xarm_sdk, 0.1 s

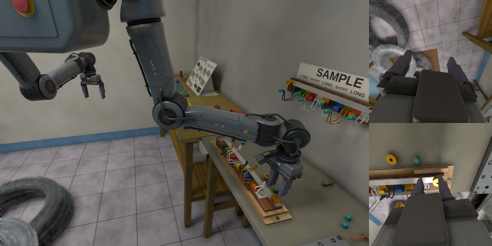R 31 -681 894, 1 -1 -100, -87 -49 -1, 38. L 505 238 1001, 0 0 -100, 0 -100 0, 94. Base. Camera -493 -440 1387, 88 13 -46, 15 -99 0
right.set_servo_cartesian([30.6, -681.4, 894.3, -179.6, -0.6, -60.8])
right.set_gripper_position(344)
left.set_servo_cartesian([504.6, 238.4, 1001.2, 180.0, 0.0, 0.0])
left.set_gripper_position(850)
base.move(0.0, 0.0, 0.0)

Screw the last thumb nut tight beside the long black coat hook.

right.set_servo_cartesian([79.7, -686.6, 894.3, -179.6, -0.6, -52.8])
left.set_servo_cartesian([505.0, 238.7, 1001.3, 180.0, 0.0, 0.0])
base.move(0.0, 0.1, 0.0)
